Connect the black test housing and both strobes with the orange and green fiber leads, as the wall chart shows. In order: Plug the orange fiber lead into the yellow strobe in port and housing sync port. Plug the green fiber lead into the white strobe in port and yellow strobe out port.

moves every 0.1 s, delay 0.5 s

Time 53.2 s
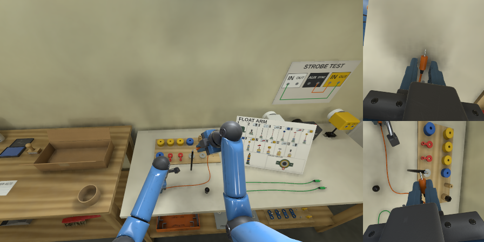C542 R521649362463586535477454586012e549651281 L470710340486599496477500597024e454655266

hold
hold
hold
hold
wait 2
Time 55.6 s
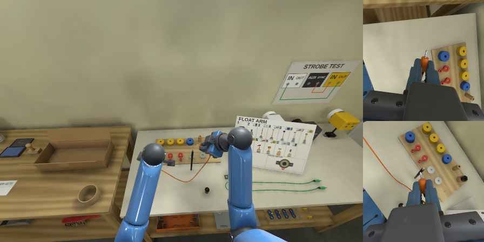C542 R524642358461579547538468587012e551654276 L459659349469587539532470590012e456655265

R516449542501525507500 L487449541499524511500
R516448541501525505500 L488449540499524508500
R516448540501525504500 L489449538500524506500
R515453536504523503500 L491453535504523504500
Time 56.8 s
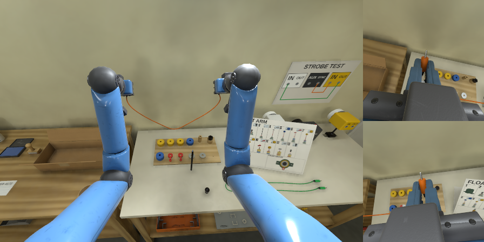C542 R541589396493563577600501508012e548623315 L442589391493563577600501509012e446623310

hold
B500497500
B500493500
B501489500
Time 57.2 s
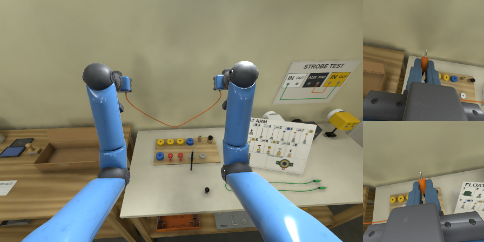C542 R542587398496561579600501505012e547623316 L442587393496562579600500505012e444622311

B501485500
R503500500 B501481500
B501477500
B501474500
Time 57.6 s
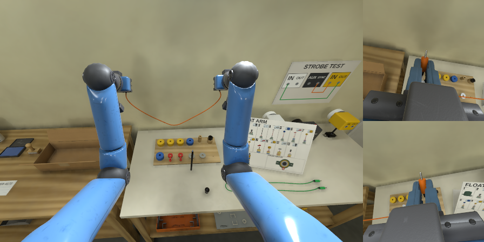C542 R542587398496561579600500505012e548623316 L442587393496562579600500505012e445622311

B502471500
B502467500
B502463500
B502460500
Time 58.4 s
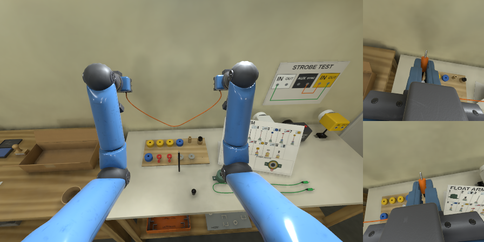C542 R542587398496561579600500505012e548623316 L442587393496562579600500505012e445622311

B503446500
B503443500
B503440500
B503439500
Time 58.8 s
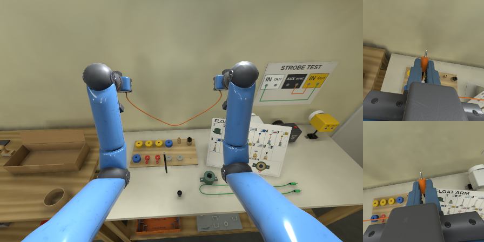C542 R542587398496561579600500505012e548623316 L442587393496562579600500505012e445622311

B504437500
B504435500
B504434500
B504433500
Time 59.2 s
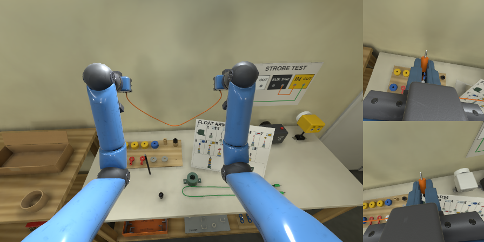C542 R542587398496561579600500505012e548623316 L442587393496562579600500505012e445622311

B504431500
B504430500
B504430500
B504430500
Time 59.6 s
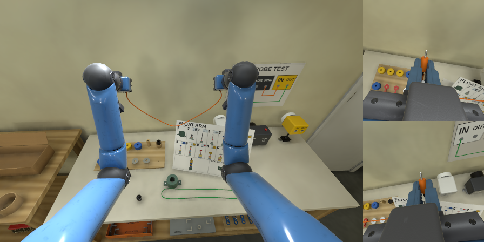C542 R542587398496561579600500505012e551623316 L442587393496562579600500505012e448622312

B504429500
B504429500
B503430500
B503430500
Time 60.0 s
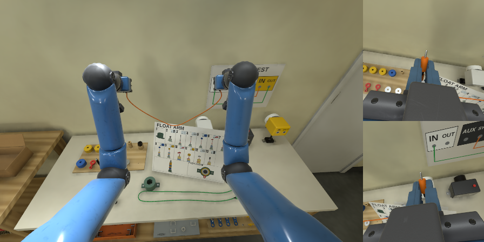C542 R542587398496561579600500505012e547623316 L442587393496562579600500505012e445622311

B504431500
B504432500
B504434500
B504435500
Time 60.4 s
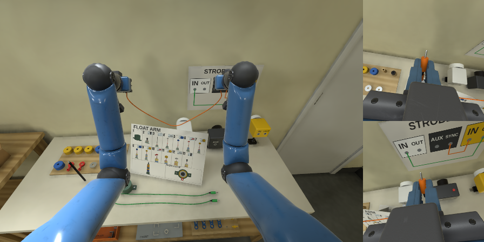C542 R542587397496561579600501505012e547623316 L442587393496562579600500505012e444622311

B504436500
B503438501
L500499499 B503441500
B503443500
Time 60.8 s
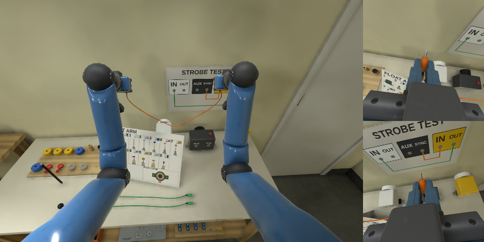C542 R542587398496561579600501505012e547623316 L442587393496562579600500505012e444622311

B503445500
B503447500
B503450500
B503453500
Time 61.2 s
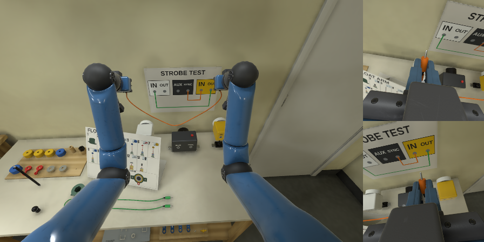C542 R542587397496561579600501505012e550623316 L442587393496562579600500505012e448622311

B503456500
B502459500
B502462500
B502466500
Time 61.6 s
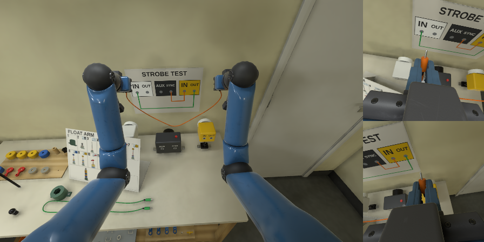C542 R542587398496561579600501505012e547623316 L442587393496562579600500505012e444622311

B502469500
B501473500
B501477500
B501480500
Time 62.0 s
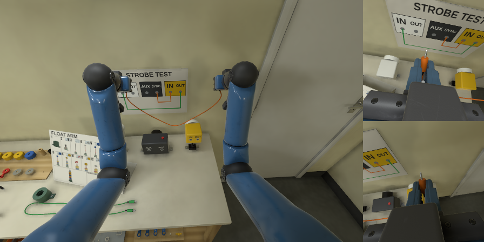C542 R542587397496561579600501505012e547623315 L442587393496562579600500505012e444622311

B501484500
B501488500
B501492500
hold
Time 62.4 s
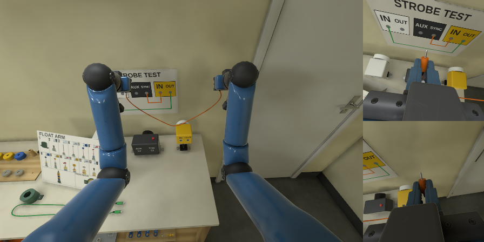C542 R542587397496561579600501505012e547623316 L442587393496562579600500505012e444622311

hold
hold
hold
hold
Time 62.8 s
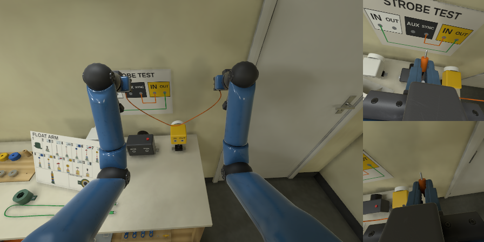C542 R542587398496561579600501505012e547623316 L442587393496562579600500505012e444622311

hold
hold
R495507498498500500500 L499508498498500500500
R488517496495500500500 L497520497496500500500
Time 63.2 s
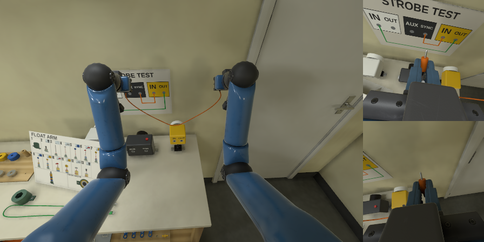C542 R542587397496561579600501505012e547623316 L442587393496562579600500505012e445622311

R480530493491500499500 L495535495493500499500
R473541491487500499500 L494547493490500499500
R469548489485500499500 L494556491488500499500
R467550488485500499500 L494559490487500500500
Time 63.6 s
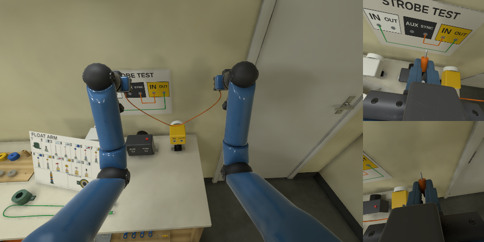C542 R542587397496561579600501505012e547623316 L442587393496562579600500505012e444622311

R467551488485500499500 L494559490486500500500
R468551488486500500500 L494559490486500499500
R467550488485500500500 L494559490487500499500
R468550488484499499500 L494559491487500499500
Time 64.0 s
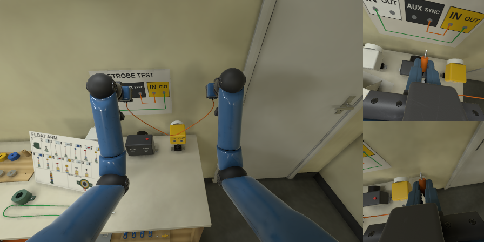C542 R535597395496569572600500505012e542626312 L440598391496568573600500505012e443628306

R473550489485499499500 L494558491487500499500
R479550490486500499500 L494558490488500499500
R487548493488500499500 L495556491488500500500
R495547496490500500500 L496554492489500500500
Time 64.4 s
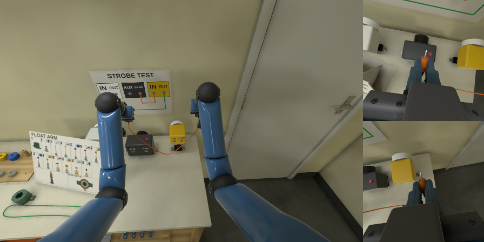C542 R519623390497585553600500504012e535631306 L437628387497583556600500505012e442636298

R499546497491500500500 L498551494490499500500
R501543497492500500500 L500548496491499500500
R500531498495500500500 L501544498492500499500
R500519499497500500500 L500540498493500499500
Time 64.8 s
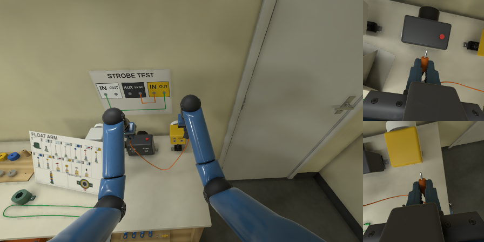C542 R508643386498594534600500505012e531633304 L435651383498591540600500505012e441642292

R500508499 L499530498495500500500
L500519498497500500500
L501508499
hold
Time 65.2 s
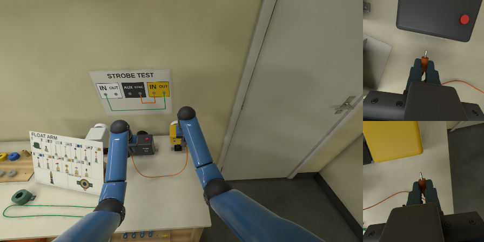C542 R506666384499599517600500505012e531634303 L433678380498597523600501506012e441643290

R500500500
R500500500
R499500500 L501500500
R494501500 L505501500499500500500
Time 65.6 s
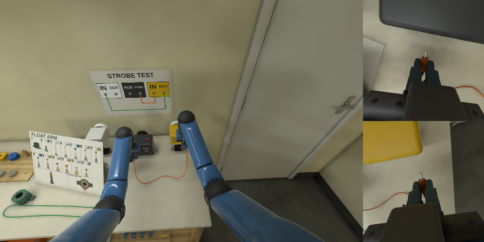C542 R506671383499599514600500505012e532634302 L433692379499599515600500505012e441642292

R488503500 L512502501
R480506502 L520505505
R473510504 L525508508
R475511508 L522509510
R480510510 L516509511
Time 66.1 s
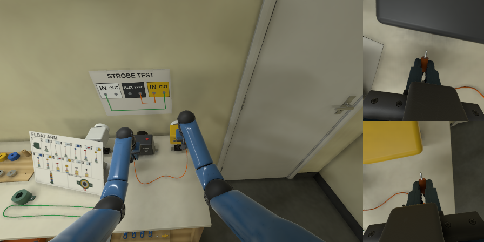C542 R505672384499599514600500505012e532634302 L434693380499599514600500506012e441642292

R488506511 L509506512
R495502510 L503503510
R499500508 L501500508
R499499507 L500499507
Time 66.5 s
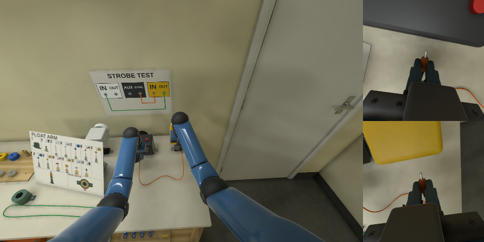C542 R499674384500599514600500505012e527631304 L440695381499599513600500505012e444640294

R500499505 L500499505
R500499505 L500499504
L500499503501501500500
L500499503
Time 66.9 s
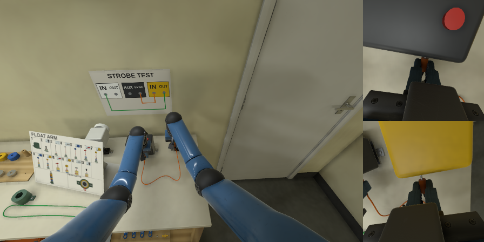C542 R491678389500599514600500505012e524625308 L446698386499599513600500506012e446636299

hold
hold
R501499505 L500499505
R501499507 L500499507
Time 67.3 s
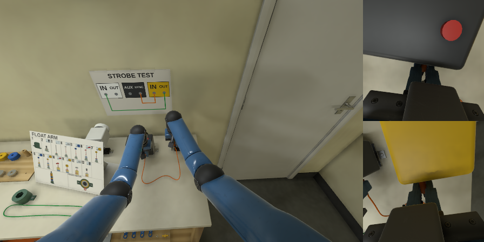C542 R491678392499599513600500505012e523622311 L446699389499599513600500506012e446634302

R500499509 L500499509
R500500510 L500499510
R500500512 L500500512
R500500513 L500500513
hold
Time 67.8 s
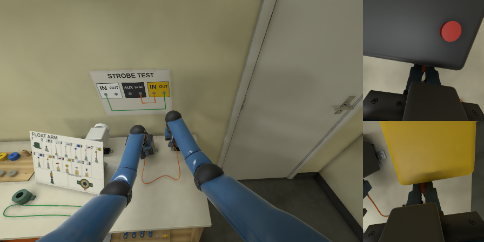C542 R491678392499599513600500505012e523621311 L446699389499599513600500505012e446633302

hold
hold
R500500506 L500500506
R500500503 L500500503
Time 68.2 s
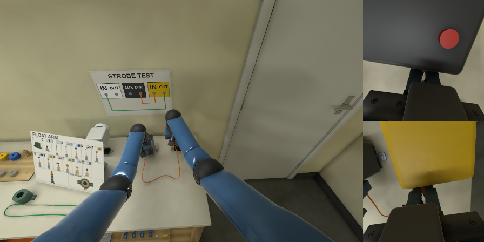C542 R491678395500599512600500505012e522617315 L446699392499599512600500505012e446630307

R501500500 L500500500
R501500498 L501500498
R501500498 L501500498
R501500498500500500500
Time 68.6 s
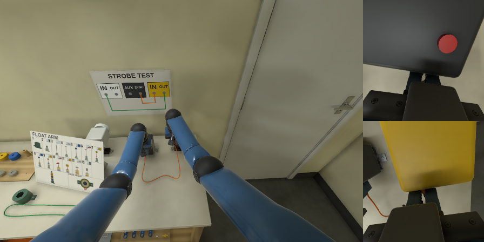C542 R491678395500599513600500505012e522616315 L446699392499599512600500505012e446629307

hold
hold
R501500500 L501500500
R501500501499500500515 L501500501500500500515
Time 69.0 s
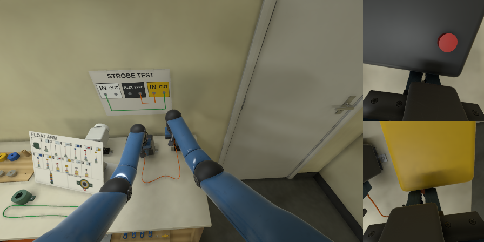C542 R491678393499599514600500505012e523620311 L446698390499599514600500505012e446632303

hold
hold
hold
hold
L499499500
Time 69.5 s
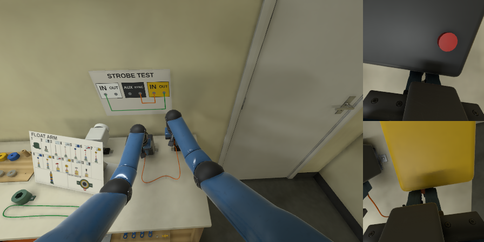C542 R491678393499599514600500505012e523620312 L446699391499599514600500505012e446632303

R499498499 L499498499
R499494498 L500494498
R500488496501500500500 L500488496
R501478491502500500500 L501477491501500500500
